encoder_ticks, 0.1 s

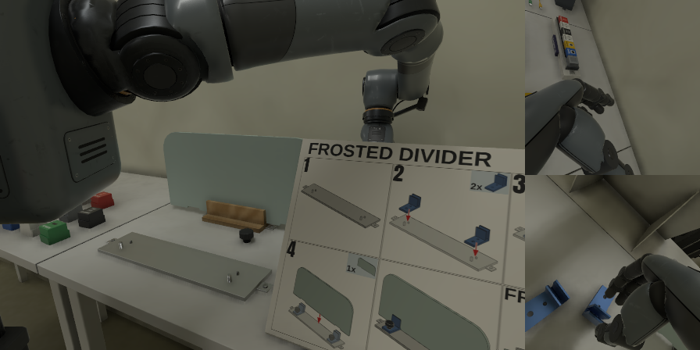R joints 43 96 -67 68 -71 93 1, 408 -584 119, 23 -10 -97, -90 35 -25, 36, tips 17 20 124, 26 73 125, 6 73 125, -13 40 67. L joints 33 70 -7 129 -122 74 -45, 538 125 374, 54 -75 -38, -63 -66 40, 96, tips 17 13 122, 29 -106 123, 6 -107 125, -18 -107 121. Torso joints 676. Base. Camera -323 -357 363, 96 5 -28, 4 -100 -5
2538,3145,1288,2818,1237,3108,2060,36,17,20,124,26,73,125,6,73,125,-13,40,67,2427,2839,1965,3519,655,2894,1538,96,17,13,122,29,-106,123,6,-107,125,-18,-107,121,676,0,0,2048

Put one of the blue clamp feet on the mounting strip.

2523,3110,1279,2794,1261,3098,2095,36,17,20,124,26,72,124,6,73,125,-13,40,67,2425,2840,1966,3521,655,2894,1539,96,17,13,122,29,-106,124,6,-107,125,-18,-107,121,676,0,0,2048
